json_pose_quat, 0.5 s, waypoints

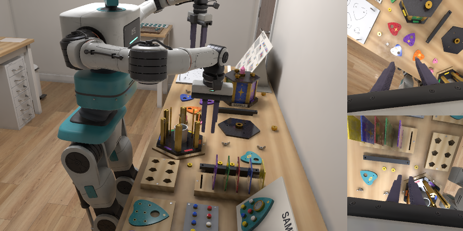R 452 -153 157, 0 0 -100, -100 -3 0, 21. L 350 390 287, -1 0 -100, 69 -72 0, 61. Base. Camera 471 -1092 683, -13 88 -46, 99 17 4
{"right": {"position": [0.452, -0.153, 0.157], "rotation": [0.001, -0.717, 0.697, 0.002], "gripper": 0.021}, "left": {"position": [0.350, 0.390, 0.287], "rotation": [0.001, 0.927, 0.374, -0.003], "gripper": 0.061}, "base": [0.000, 0.000, 0.000]}

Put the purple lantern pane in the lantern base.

{"right": {"position": [0.490, -0.269, 0.141], "rotation": [0.000, -0.717, 0.697, -0.001], "gripper": 0.026}, "left": {"rotation": [0.000, 0.927, 0.374, -0.003]}}
